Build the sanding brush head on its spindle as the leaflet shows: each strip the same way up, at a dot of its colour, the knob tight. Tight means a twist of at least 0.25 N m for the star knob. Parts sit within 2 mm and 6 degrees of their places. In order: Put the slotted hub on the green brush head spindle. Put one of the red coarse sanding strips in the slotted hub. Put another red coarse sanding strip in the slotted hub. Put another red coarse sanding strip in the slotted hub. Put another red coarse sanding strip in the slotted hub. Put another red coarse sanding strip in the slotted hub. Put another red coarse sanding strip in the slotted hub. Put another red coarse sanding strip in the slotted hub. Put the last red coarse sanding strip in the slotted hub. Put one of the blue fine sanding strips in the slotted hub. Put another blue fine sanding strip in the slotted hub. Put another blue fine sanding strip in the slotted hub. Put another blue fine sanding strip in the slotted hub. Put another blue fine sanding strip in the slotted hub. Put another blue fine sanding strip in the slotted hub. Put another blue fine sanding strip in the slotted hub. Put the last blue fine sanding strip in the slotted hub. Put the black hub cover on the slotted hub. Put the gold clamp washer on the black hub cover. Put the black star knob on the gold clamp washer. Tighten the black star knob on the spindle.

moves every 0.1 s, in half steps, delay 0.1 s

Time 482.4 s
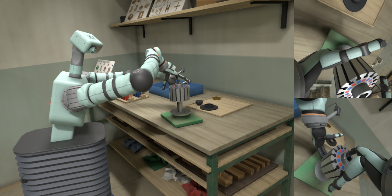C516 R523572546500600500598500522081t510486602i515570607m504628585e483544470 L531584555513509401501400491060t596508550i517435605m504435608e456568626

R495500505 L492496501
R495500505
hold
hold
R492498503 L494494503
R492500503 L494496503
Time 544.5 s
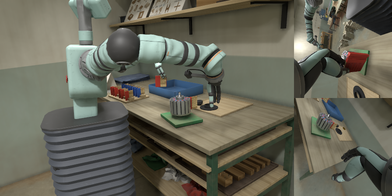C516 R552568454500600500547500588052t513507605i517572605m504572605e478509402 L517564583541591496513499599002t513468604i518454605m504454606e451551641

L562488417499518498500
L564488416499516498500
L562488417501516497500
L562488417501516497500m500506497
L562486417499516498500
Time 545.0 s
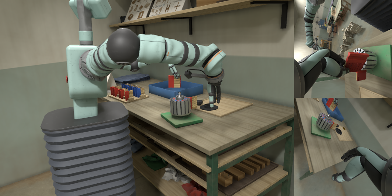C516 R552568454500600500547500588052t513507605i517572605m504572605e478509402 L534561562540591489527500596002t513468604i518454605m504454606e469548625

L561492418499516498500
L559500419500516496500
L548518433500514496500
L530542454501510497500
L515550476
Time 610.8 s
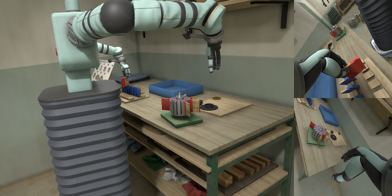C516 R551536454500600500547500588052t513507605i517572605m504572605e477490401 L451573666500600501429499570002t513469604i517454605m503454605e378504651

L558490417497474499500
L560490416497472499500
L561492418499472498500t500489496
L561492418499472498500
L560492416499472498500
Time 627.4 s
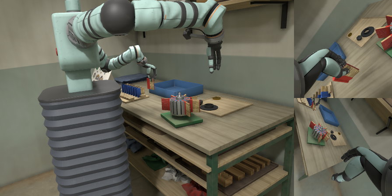C516 R552536454500600501547500588052t513507605i517572605m504572605e477490401 L497569595500600501415501447002t513469604i518455605m503454605e421546631

L531492397498542501500e559498466
L530492398497542499500t500489496m501505497e559496466
L528494399497542499500e560496464
L528494399499542498500e560492459
L530492398499542498500e561486456
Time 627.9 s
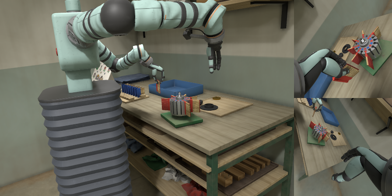C516 R552536454500600501547500588052t513507605i517572605m504572605e477490401 L506568567500600501401500484002t512470604i518455605m504454605e438546622

L531492397498542501500
L532492399498542501500
L533492401499542498500
L534492407499538498500
L533494417497536499500
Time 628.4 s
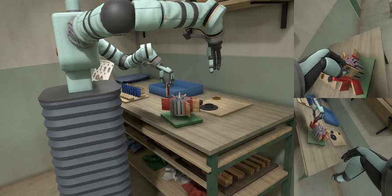C516 R552536454500600501547500588052t513507605i517572605m504572605e477490401 L516567539500600502403499523002t512470604i518455605m504454605e455541608

L528502433497530499500
R496496502 L522510452499522498500
L511518474499512498500
L503520489
L499510498497502499500
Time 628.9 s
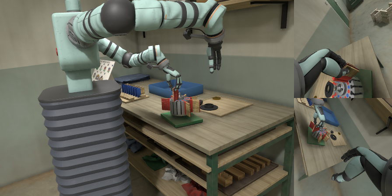C516 R552536454500600501547500588052t513507605i517572605m504572605e477490401 L523570526500600501409499542002t512470604i518455605m504454605e462538598

hold
hold
L498498501
hold
hold
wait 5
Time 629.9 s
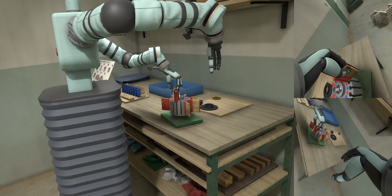C516 R552536454500600501547500588052t513507605i517572605m504572605e477490401 L523571525500600500410500543002t512470604i518455605m504454605e462538598

L497496504
hold
hold
L496498502
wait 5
L495496503500498500500
L493498504497496499500
L493502504
L495504503
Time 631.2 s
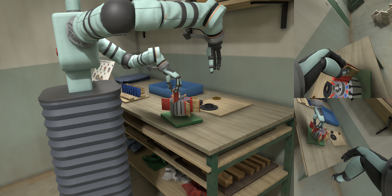C516 R552536454500600501547500588052t513507605i517572605m504572605e477490401 L522572526500600499409501541002t512470604i518455605m504454605e461539598

L497506504
L498510501
L498510501
L498508501
L498506505
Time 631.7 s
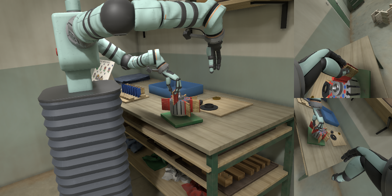C516 R552536454500600501547499588052t513507605i517572605m504572605e477490401 L522574525500600499409501541002t513470604i518455605m504455604e460540598

L499504507
hold
hold
L501494506
L501486506
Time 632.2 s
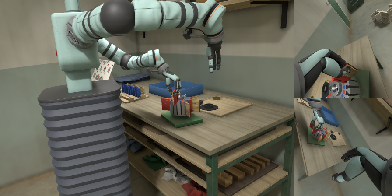C516 R552536454500600501547499588052t513507605i517572605m504572605e477490401 L522574525500600499409501541002t513470604i518455605m504455604e460540598

L498480505
L496478502
L496484500
hold
hold
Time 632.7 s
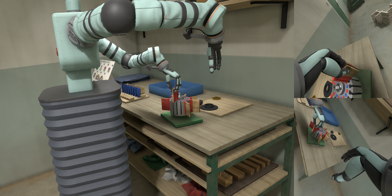C516 R552536454500600501547500588052t513507605i517572605m504572605e477490401 L522571526500600499409501541002t513470604i518455605m504454604e461539599

hold
hold
hold
hold
hold
L498498501497500504500
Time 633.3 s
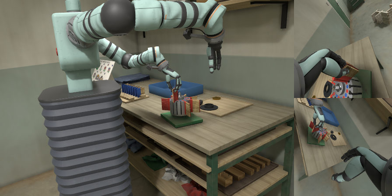C516 R552536454500600501547500588052t513507605i517572605m504572605e477490401 L522571526500600499409501541002t513470604i518455605m504454604e461539599

L500502500496500505500
L498504501
L496506502
L496508502
L498508501
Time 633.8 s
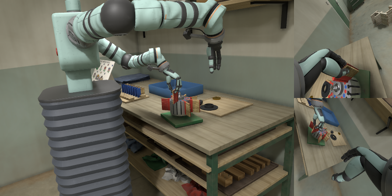C516 R552536454500600501547500588052t513507605i517572605m504572605e477490401 L522573526498600497409500541002t512470604i518455605m504454604e461539598

L498510501
L496508502
L496504502
hold
hold
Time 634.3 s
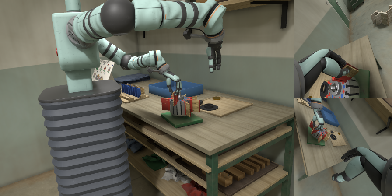C516 R552536454500600501547500588052t513507605i517572605m504572605e477490401 L522575526498600497409500541002t512470604i518455605m504454604e460540598

hold
L498504501
L498516501
L496530502
L496538502
L498542501
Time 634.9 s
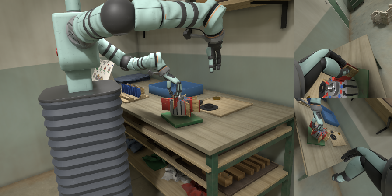C516 R552536454500600501547500588052t513507605i517572605m504572605e477490401 L522581526498600497409499541002t512470604i518455605m504454604e458542597

L499542503
L497532504
L497520504
L499510503
hold
